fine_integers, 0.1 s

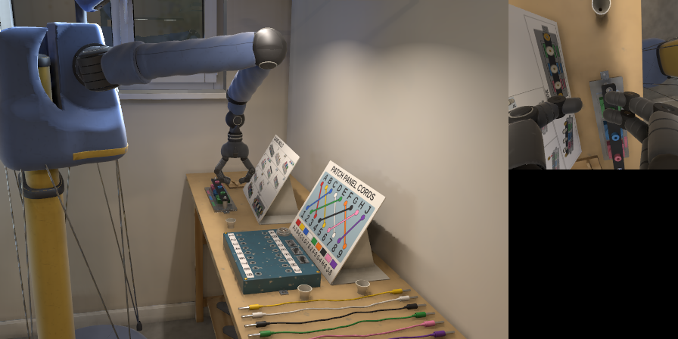R 576 -219 979, 0 0 -100, -89 46 0, 33, tips 0 -28 159, 15 27 160, -15 27 160. Base. Camera -225 -1920 1566, 45 85 -27, 89 -46 2
57557,-21916,97871,16289,-26855,16,3274,0,-2840,15868,1517,2702,16013,-1517,2665,16030,0,0,0

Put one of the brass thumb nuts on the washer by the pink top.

60540,-24076,101321,13981,-28078,38,3320,0,-2849,15872,1517,2731,16005,-1517,2693,16021,-2,-1,-1
